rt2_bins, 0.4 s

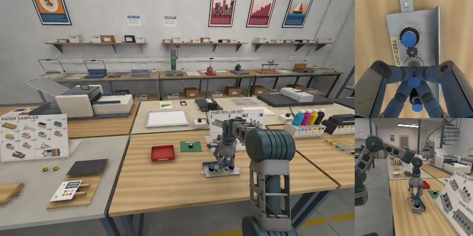R 504 -277 69, 0 0 -100, 49 -87 0, 10, tips 0 -14 156, 15 0 156, 0 15 157, -15 0 156. Base. Camera 27 138 702, 84 -24 -49, -27 -96 0

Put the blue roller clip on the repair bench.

0 128 128 138 128 128 128 255 128 128 128 128 128 128 128 128 128 128 128 128 128 128 128
